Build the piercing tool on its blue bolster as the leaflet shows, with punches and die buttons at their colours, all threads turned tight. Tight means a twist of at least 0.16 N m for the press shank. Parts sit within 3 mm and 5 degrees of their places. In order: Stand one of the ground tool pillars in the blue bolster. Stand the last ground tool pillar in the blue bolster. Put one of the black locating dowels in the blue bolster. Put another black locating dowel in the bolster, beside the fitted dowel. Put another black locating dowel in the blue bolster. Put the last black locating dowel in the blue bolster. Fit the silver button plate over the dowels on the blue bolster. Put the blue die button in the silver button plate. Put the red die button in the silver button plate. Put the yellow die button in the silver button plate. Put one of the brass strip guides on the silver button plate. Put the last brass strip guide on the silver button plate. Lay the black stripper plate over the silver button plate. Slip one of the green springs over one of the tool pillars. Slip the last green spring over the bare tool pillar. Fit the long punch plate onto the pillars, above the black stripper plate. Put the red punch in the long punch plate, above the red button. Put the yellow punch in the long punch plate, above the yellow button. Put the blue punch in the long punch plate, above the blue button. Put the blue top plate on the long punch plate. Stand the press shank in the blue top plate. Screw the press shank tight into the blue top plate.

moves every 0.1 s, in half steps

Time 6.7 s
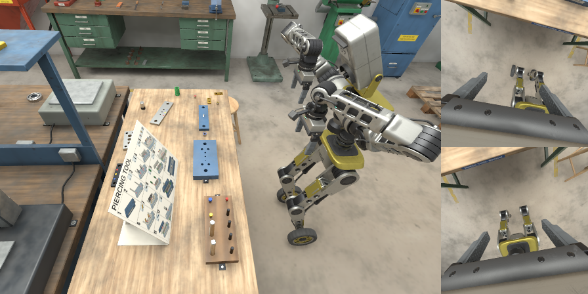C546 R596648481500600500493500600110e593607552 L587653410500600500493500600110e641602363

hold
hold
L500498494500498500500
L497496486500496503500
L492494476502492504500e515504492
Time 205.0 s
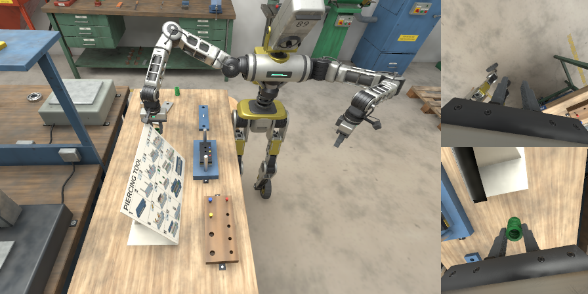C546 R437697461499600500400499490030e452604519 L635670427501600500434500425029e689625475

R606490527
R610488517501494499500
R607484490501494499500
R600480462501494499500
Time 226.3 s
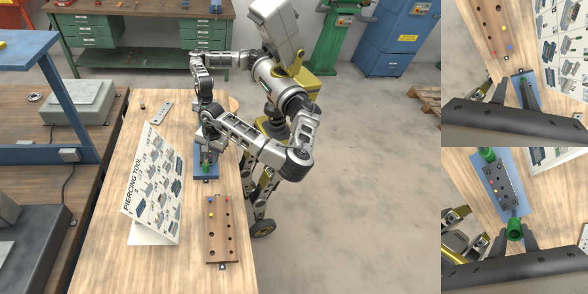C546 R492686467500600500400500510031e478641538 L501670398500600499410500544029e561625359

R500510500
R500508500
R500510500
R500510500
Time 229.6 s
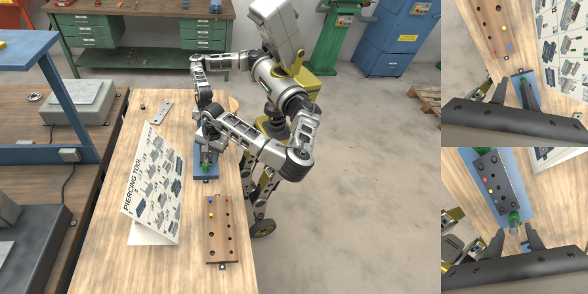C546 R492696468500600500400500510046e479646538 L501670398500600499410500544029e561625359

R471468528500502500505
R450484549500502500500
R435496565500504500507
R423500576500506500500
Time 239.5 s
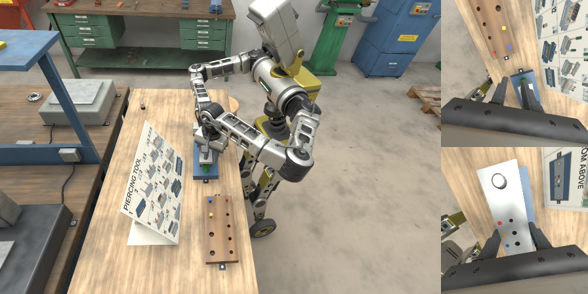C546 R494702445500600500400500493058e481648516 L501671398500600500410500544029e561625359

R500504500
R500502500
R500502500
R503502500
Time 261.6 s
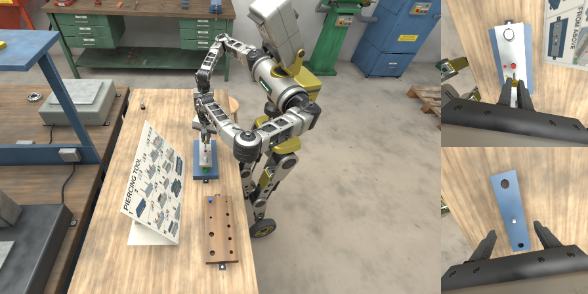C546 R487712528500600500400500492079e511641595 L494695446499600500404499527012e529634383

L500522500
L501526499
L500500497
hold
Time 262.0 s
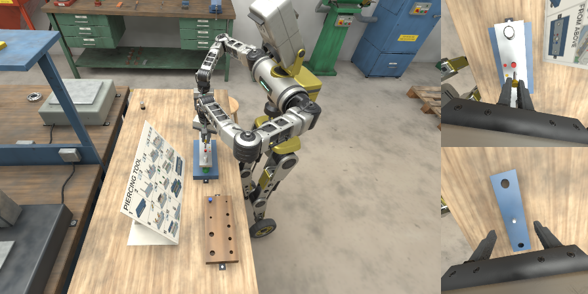C546 R487712529500600500400500492079e511642595 L494695446500600500404500527012e529634383

hold
L500500500
hold
hold
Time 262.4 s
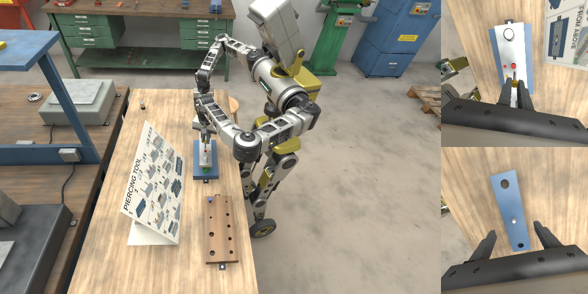C546 R487712528500600500400500492079e511642595 L494695446500600500404500527012e529634383

L500494500
L500488500503500500500
L500490500506500497500
L500498500508500497500
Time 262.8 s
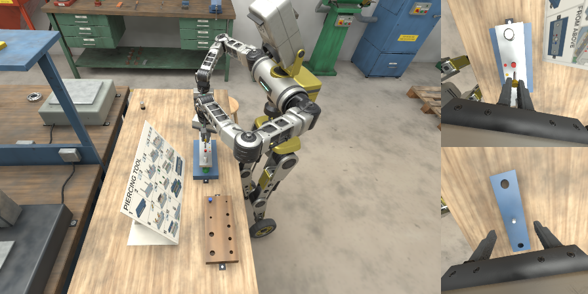C546 R487712528500600500400500492079e511641595 L494693446501600503404500527012e530634382

L499502499511500497500
L499500499514500497500
L500500500515500495500
L499500501513500495500
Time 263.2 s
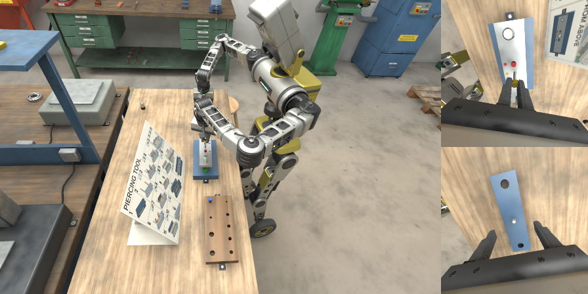C546 R487712528500600500400500492079e511641595 L494693445504599513404500527012e532636379

L499500501510500498500
L500500500507500498500
hold
hold
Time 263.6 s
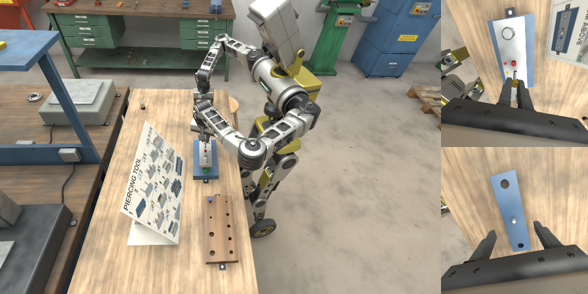C546 R487712528500600500400500492079e511641595 L494693446505598517404500527012e534637378

hold
L499504501
L499508501
hold
hold
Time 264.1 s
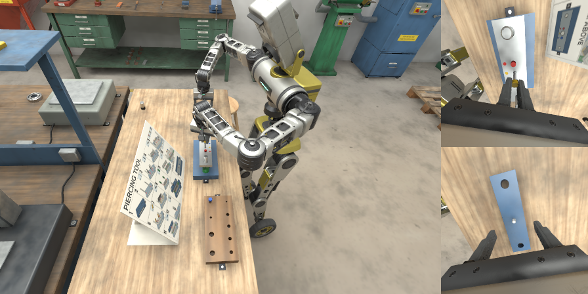C546 R487712528500600500400500492079e511641595 L494694446505598517404500527012e533638378

hold
L501500501
hold
hold
L500504500
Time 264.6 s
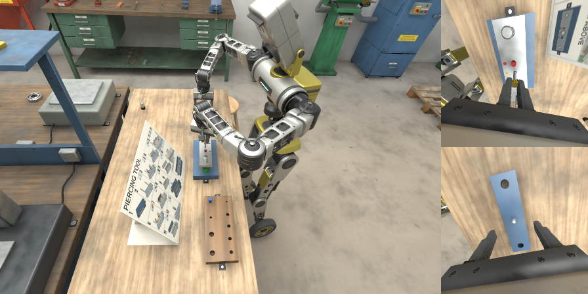C546 R487712528500600500400500492079e511641595 L494694446505598517404500527012e533638378

L500506500
L500508500
L500508500
L500510500
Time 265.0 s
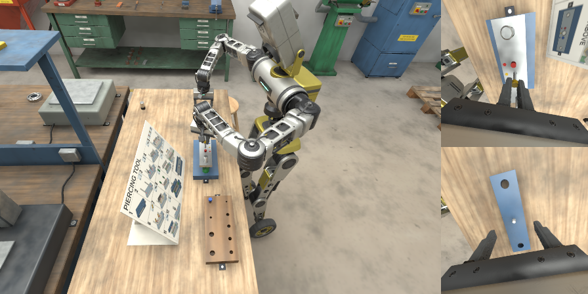C546 R487712528500600500400500492079e511641595 L494696446505598517404500527012e533639378

L500510500
L500510500
L500510500
L500512500
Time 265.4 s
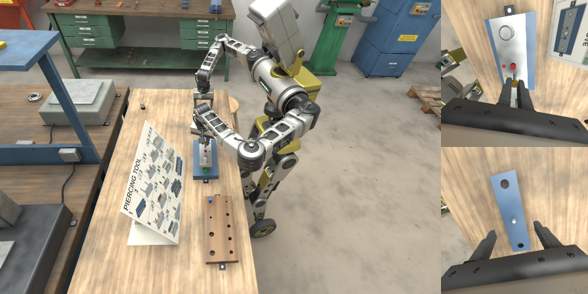C546 R487712528500600500400500492079e511641595 L494698446505598517404500527012e533640378

L500512500
L500510500
L500510500
L501510501
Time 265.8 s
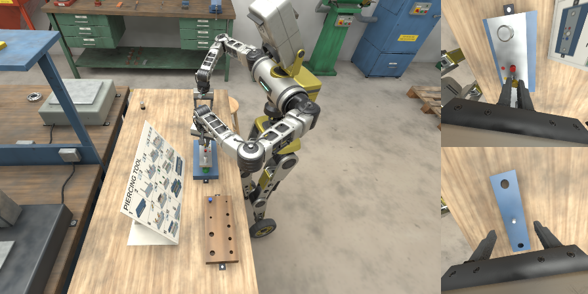C546 R487712528500600500400500492079e511641595 L494701446505598517404500527012e533641378

L501512501
L500510500
L500510500
L500512500
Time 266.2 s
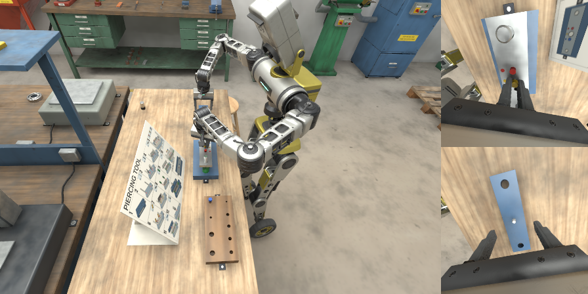C546 R487712528500600500400500492079e511641595 L494703446505598517404500527012e533642378

L500508500
L500504500
hold
hold
L500502500500500500510
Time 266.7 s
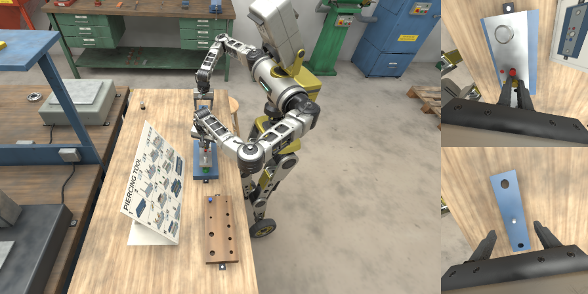C546 R487712528500600500400500492079e511641595 L494704446505598517404500527012e533643379

L500500500500500500509
L500488500
L501472496
L502452480e508468488
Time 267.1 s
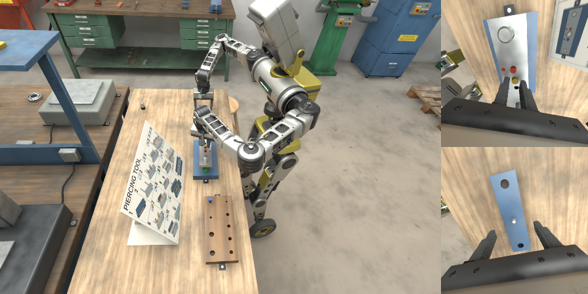C546 R487712528500600500400500492079e511642595 L494700445505598517404500527021e534642378

L504442463497500500500
L509446437494500500503
L512462416493500502505
L513480400493500502500
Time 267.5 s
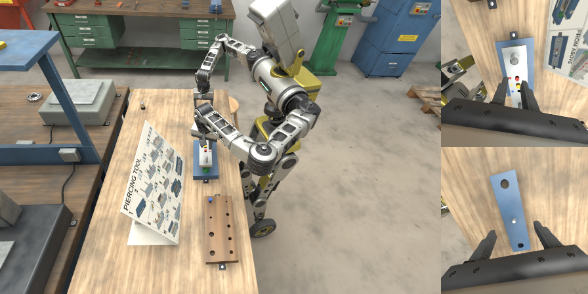C546 R487712528500600500400500492079e511641595 L496690431504599513404500527026e540635371

L514494396493500502503
L515500395492500503500
L515502395490500502505
L512508395490500502500e561492469
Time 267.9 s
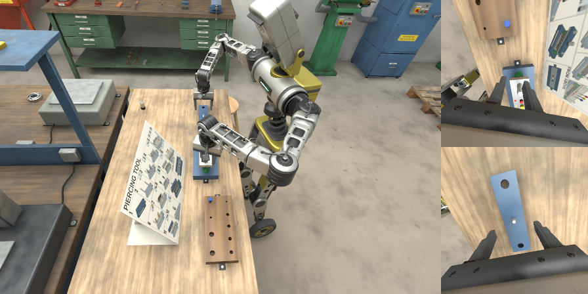C546 R487712528500600500400500492079e511641595 L499690408502600507404500527034e554634362

L513520398492500500500
L511538405493500502500
L512554413493500502500
L511564432493500502500
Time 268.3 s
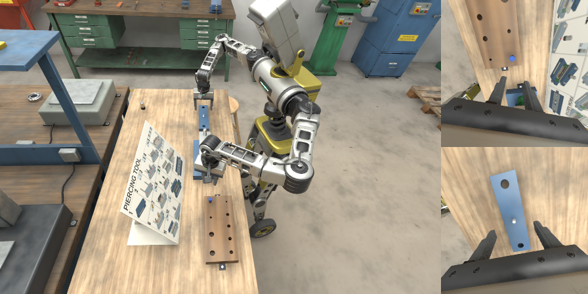C546 R487712528500600500400500492079e511642595 L502699388501600502404500527034e565636357

L508562450
L503550467497500500500
L502534480
L501516490
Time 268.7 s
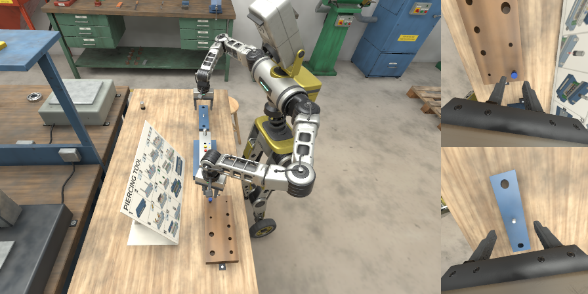C546 R487712528500600500400500492079e511642595 L502708382501600501404500527034e568640356

hold
L500500500
hold
L500502500
L500510500499500501500
L500520500
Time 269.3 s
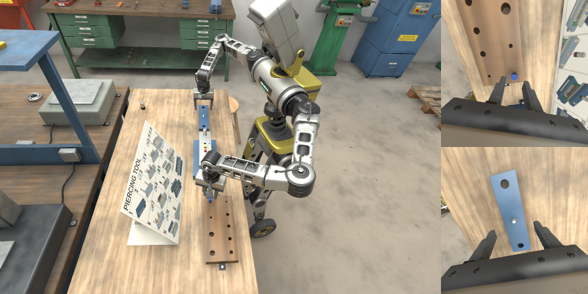C546 R487712528500600500400500492079e511642595 L502709382500600500404500527034e568640356

L500530500
L500534500
L500532500
L500524500e496502502
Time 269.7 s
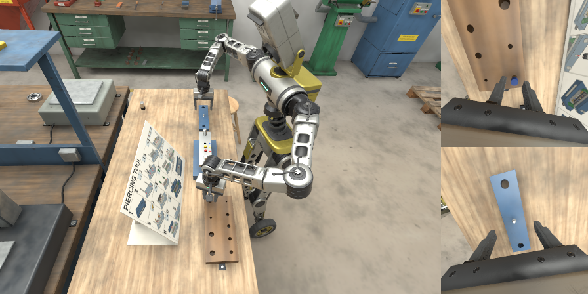C546 R487712528500600500400500492079e511642595 L502716382500600500404500527034e568643357

L500514500
hold
hold
L500500500500500500466
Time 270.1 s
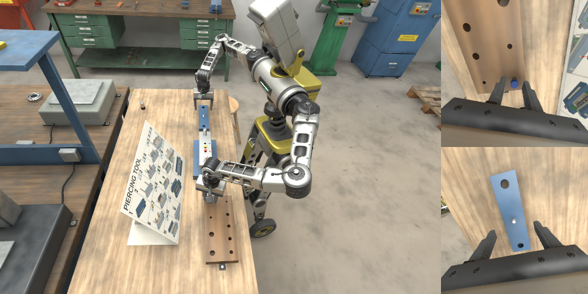C546 R487712528500600500400500492079e511641595 L502718382500600500404500527034e567643357

hold
hold
hold
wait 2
L500486500
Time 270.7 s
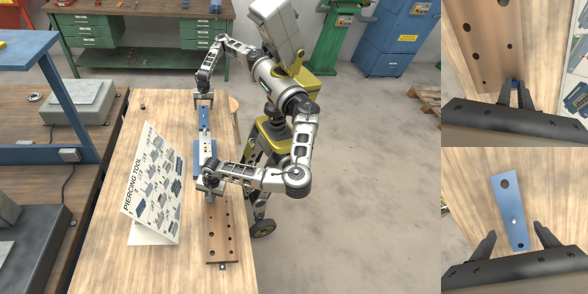C546 R487712528500600500400500492079e511641595 L502717382500600500404500527014e567643357

L500472500
L500458503
L499450507
L497436521
